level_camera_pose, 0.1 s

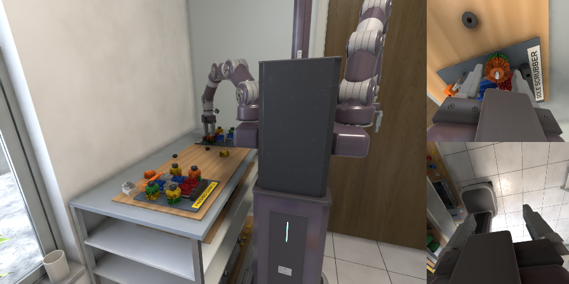R 674 303 1004, 0 100 0, 93 0 -38, 94. L -46 405 1418, 1 100 0, -62 0 78, 60. Base. Camera 494, -2 31 95, 100 5 0
R668576501500600500593500462094 L488601604501600500438500578060 B500500500

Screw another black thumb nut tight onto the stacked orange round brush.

R669576501 L481596597501600500431501573060
